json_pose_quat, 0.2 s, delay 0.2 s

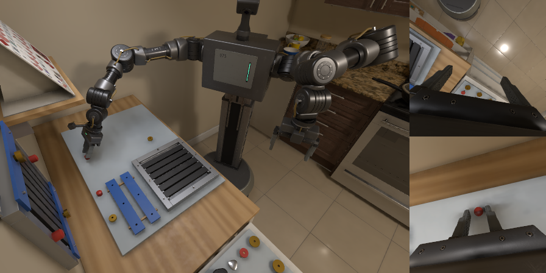R 715 -503 896, 45 -21 -87, -42 -91 0, 34. L 517 345 1119, 0 0 -100, 0 100 0, 110. Base. Camera 1106 262 1621, -69 -28 -66, -41 91 4
{"right": {"position": [0.715, -0.503, 0.896], "rotation": [0.055, 0.944, -0.207, 0.252], "gripper": 0.034}, "left": {"position": [0.517, 0.345, 1.119], "rotation": [0.000, 0.000, -1.000, 0.000], "gripper": 0.110}, "base": [0.000, 0.000, 0.000]}

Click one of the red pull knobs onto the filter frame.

{"right": {"position": [0.715, -0.504, 0.879]}}
